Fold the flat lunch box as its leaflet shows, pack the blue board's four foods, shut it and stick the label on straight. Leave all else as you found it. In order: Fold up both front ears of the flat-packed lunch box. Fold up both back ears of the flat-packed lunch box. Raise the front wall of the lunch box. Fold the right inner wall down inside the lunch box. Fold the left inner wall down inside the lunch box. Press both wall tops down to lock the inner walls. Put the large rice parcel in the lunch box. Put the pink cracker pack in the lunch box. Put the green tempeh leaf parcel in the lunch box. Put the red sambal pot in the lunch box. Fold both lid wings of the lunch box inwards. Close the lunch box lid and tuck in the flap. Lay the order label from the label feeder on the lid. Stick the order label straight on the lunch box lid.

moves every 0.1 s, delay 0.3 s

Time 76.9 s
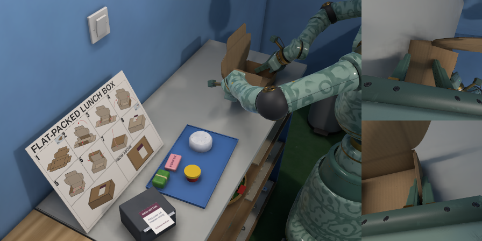C539 R582735619437569536550501587005e661684656 L554725577509561579533423555047e564661470

L504499504500497504500e501504499
hold
hold
hold
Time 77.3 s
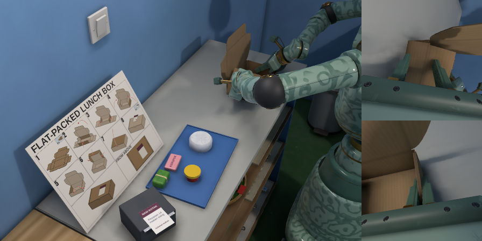C539 R582735619437569537550500586005e661685656 L555725579499562579535427558047e563658472

L501501500498500502500
L500501498497499503500
L500502497497498504500
L499503496497497505500
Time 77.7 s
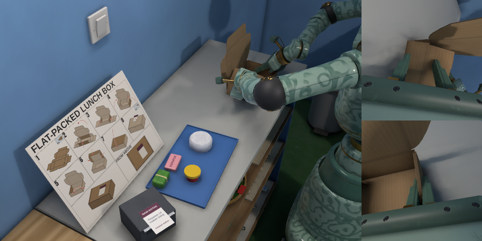C539 R582735619437569537551500586005e661685656 L555725579498562579535427558047e563658472

L499504497496496507500
L499504498496496508500
hold
L500503499499499502500
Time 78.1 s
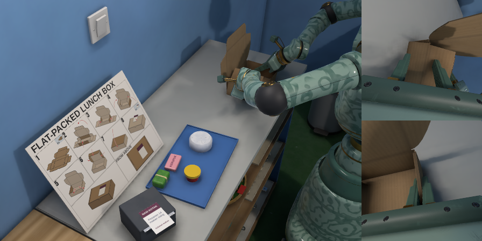C539 R582735619437569537551500586005e661685656 L555725578492564576537431562047e564662470

hold
hold
hold
L499498497501503496511
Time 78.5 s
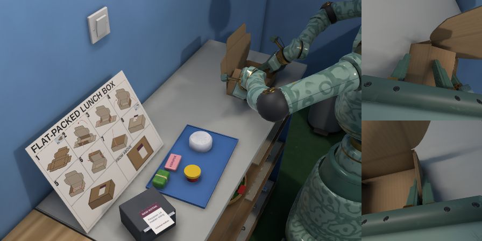C539 R582735619437569537551500586005e661685656 L554726578485565574539435565047e565666469

L499494494504505492523
L499490494504506491500
L498489496503504493500
L499493503501502496500
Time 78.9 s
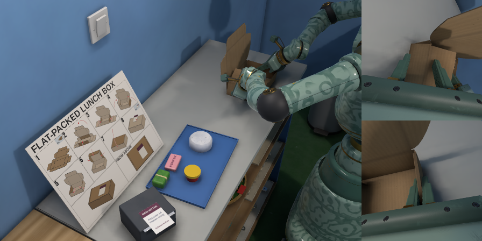C539 R582735619437569537551500586005e661685656 L554725578487565575539434564049e565664469

L504500509
L507504512498500501500
L507506511497499504494
L506507508495498507500
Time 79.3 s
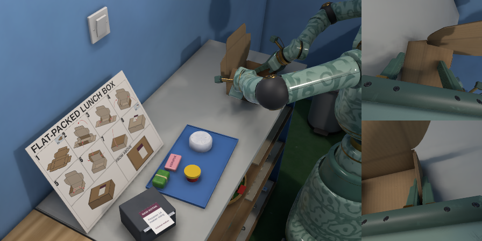C539 R582735619437569537551501586005e661685656 L554722577498562579535427558070e563655471

L504507505493497509489
L502505502491496510500
L500504500491496511500
L500502500495497508500
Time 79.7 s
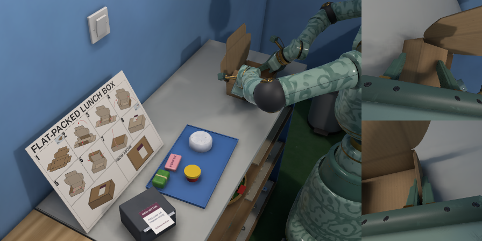C539 R582735619437569537551500586005e661685656 L556724581493566575538433563054e563662473

hold
L500500500
hold
hold
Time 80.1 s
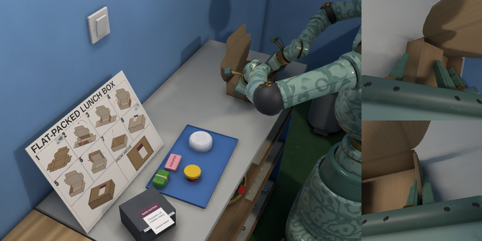C539 R582735619437569537551500586005e660685656 L557726581481571568543444571053e563665475

hold
hold
hold
L500501500498500501487
